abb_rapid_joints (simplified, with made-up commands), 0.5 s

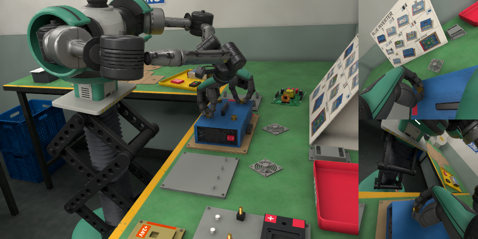R joints 97 30 -101 89 127 -77 -92, 412 -28 91, 1 0 -100, -80 60 0, 9, tips 17 33 124, 24 57 125, 6 58 125, -10 43 56, -22 41 51. L joints 86 42 -91 117 41 -90 95, 497 108 89, 1 2 -100, -95 -32 -1, 9, tips 15 -34 124, 24 -57 126, 6 -59 125, -10 -43 55, -22 -42 51. Torso joints 240. Base. Camera 670 -930 492, -34 85 -41, 94 34 -8
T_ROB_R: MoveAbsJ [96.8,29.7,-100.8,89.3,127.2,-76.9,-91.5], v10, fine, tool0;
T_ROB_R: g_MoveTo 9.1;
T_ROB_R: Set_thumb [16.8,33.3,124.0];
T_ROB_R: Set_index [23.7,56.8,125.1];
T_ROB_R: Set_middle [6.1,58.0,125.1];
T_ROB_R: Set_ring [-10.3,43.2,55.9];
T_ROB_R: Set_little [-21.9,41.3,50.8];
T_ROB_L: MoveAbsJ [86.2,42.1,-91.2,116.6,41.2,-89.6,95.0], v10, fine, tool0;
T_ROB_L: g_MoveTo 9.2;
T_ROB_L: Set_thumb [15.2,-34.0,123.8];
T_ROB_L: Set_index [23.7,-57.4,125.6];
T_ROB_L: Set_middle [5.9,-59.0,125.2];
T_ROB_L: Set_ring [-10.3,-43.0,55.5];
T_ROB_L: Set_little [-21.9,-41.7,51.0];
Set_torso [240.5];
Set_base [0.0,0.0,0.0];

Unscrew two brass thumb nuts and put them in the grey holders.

T_ROB_R: MoveAbsJ [96.7,30.8,-100.7,90.3,127.0,-74.6,-87.7], v10, fine, tool0;
T_ROB_R: g_MoveTo 15.8;
T_ROB_R: Set_thumb [17.1,30.6,124.2];
T_ROB_R: Set_index [23.0,60.4,125.3];
T_ROB_R: Set_middle [6.1,62.1,125.3];
T_ROB_R: Set_ring [-10.6,42.7,55.6];
T_ROB_R: Set_little [-21.5,41.3,50.7];
T_ROB_L: MoveAbsJ [86.3,44.3,-91.3,117.7,41.4,-85.3,90.1], v20, fine, tool0;
T_ROB_L: g_MoveTo 15.4;
T_ROB_L: Set_thumb [13.8,-31.0,124.1];
T_ROB_L: Set_index [24.6,-60.0,125.7];
T_ROB_L: Set_middle [6.0,-63.6,125.4];
T_ROB_L: Set_ring [-10.6,-42.6,55.8];
T_ROB_L: Set_little [-21.5,-41.6,51.0];
Set_base [-0.1,0.0,0.0];
